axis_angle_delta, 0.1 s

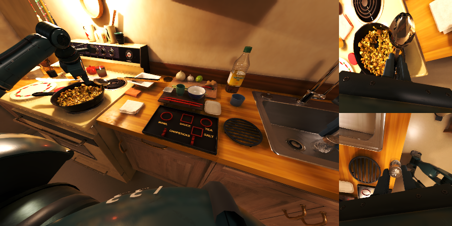R 403 -299 187, 1 0 -100, -91 -42 -1, 28. L 451 576 172, 31 28 -91, -55 -73 -41, 8. Base. Head 20 42. Camera 108 29 421, 70 25 -67, 34 -94 0

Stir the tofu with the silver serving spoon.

right position: 0.0 0.0 0.0; gripper: 1.9
left position: 1.7 -4.9 -1.2; rotation: -0.74 -0.39 0.55 9.1; gripper: 0.0
base: 0.0 0.0 0.0
